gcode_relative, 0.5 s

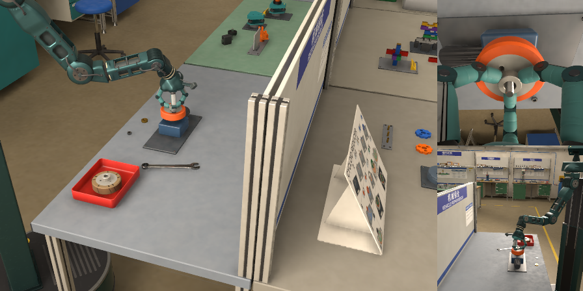R 573 -114 110, 0 0 -100, -98 -21 0, 24, tips 0 -21 136, 18 10 136, -18 10 136. Base. Camera -69 -1682 1059, 40 73 -55, 88 -47 2

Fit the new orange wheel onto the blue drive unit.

G91 G1 X0.0 Y0.2 Z-7.7 A0.0 B0.0 C0.0 S24.5
M100 (thumb) 0.0 -10.8 5.7
M100 (index) 17.5 10.5 13.5
M100 (middle) -17.5 8.5 12.8
